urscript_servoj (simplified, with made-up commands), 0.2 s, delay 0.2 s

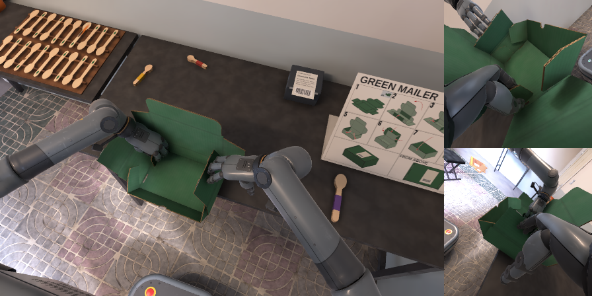R joints 29 61 -36 119 94 -63 -43, 493 -117 907, 0 10 -100, 2 100 10, 96, tips 17 -12 122, 29 106 124, 6 106 125, -18 107 121. L joints 23 47 -33 101 83 -66 -63, 543 153 810, 11 -6 -99, 3 100 -6, 0, tips 18 -39 122, 24 -53 125, 6 -51 124, -13 -50 120. Torso joints 668. Base. Camera 210 -183 1659, 45 15 -88, 32 -95 0
right: servoj([0.5051, 1.0595, -0.6228, 2.0726, 1.6341, -1.1038, -0.7554])
right: rq_move(0)
right: set_thumb([0.017, -0.012, 0.122])
right: set_index([0.029, 0.106, 0.124])
right: set_middle([0.006, 0.106, 0.125])
right: set_ring([-0.018, 0.107, 0.121])
left: servoj([0.4059, 0.8248, -0.5717, 1.7626, 1.4549, -1.1448, -1.1059])
left: rq_move(255)
left: set_thumb([0.018, -0.039, 0.122])
left: set_index([0.024, -0.053, 0.125])
left: set_middle([0.006, -0.051, 0.124])
left: set_ring([-0.013, -0.050, 0.120])
set_torso([0.668])
set_base([0.000, 0.000, 0.0000])

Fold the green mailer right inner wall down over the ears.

right: servoj([0.4557, 1.1030, -0.6374, 2.1727, 1.4864, -1.0150, -0.5230])
right: set_thumb([0.017, -0.013, 0.123])
right: set_index([0.029, 0.108, 0.123])
right: set_middle([0.006, 0.111, 0.124])
left: servoj([0.4104, 0.8131, -0.5813, 1.7323, 1.4582, -1.1460, -1.1227])
left: set_thumb([0.019, -0.053, 0.117])
left: set_index([0.023, -0.041, 0.120])
left: set_middle([0.006, -0.047, 0.122])
set_base([0.000, 0.000, -0.0001])
